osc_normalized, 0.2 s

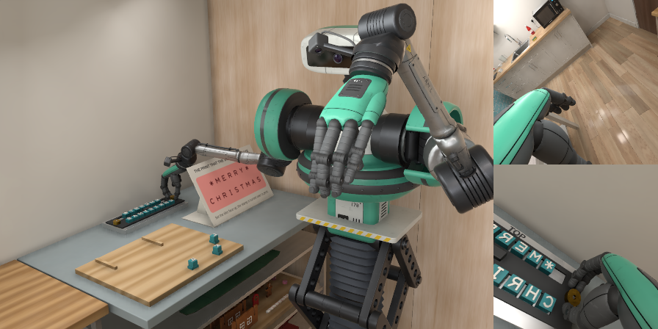R -107 -798 38, 0 1 -100, -2 -100 -1, 24, tips 17 28 124, 24 67 124, 7 68 124, -10 43 56, -22 42 51. L 561 249 494, 0 0 -100, -100 0 0, 96, tips 15 12 123, 21 -106 124, 4 -106 125, -13 -107 122, -28 -104 102. Base. Camera 1192 578 728, -75 -59 -29, -61 79 -3

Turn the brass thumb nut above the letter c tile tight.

[-0.002, 0.002, 0.000, 0.000, 0.000, 0.494, 0.49, 0.000, 0.000, 0.000, 0.000, 0.000, 0.000, 0.000, 0.000, 0.000, 0.000, 0.000, 0.000, 0.000, 0.000, 0.000, 0.000, 0.000, 0.000, 0.000, 0.000, 0.000, -1.00, 0.000, 0.000, 0.000, 0.000, 0.000, 0.000, 0.000, 0.000, 0.000, 0.000, 0.000, 0.000, 0.000, 0.000, 0.000, 0.000, 0.000, 0.000]
